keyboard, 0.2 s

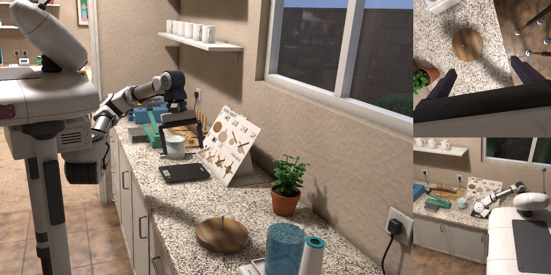R -59 433 1142, 19 95 -25, -96 12 -26, 110. Base. Camera 1626, 1 33 95, 100 -4 0

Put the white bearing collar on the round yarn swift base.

B 11 34 0.0
